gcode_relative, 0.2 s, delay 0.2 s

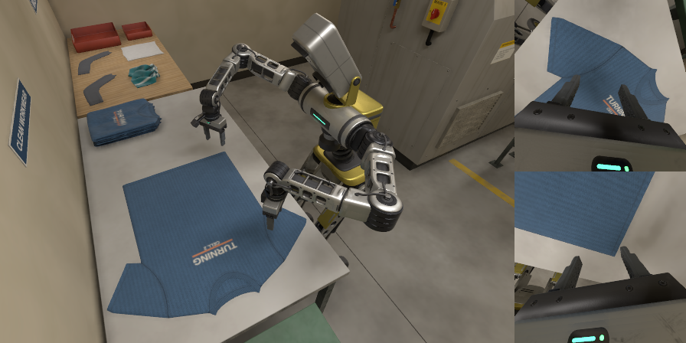R 437 -280 156, -1 0 -100, 51 -86 -1, 71. L 415 206 163, 0 0 -100, 77 64 0, 71. Base. Camera 727 698 973, -32 -63 -71, -89 46 -1

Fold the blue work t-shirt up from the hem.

T1 G91 G1 X7.0 Y-7.3 Z-15.8 A0.0 B0.0 C-18.1 S64.9
T2 G91 G1 X10.9 Y12.8 Z-17.7 A0.0 B-0.1 C-5.9 S64.9
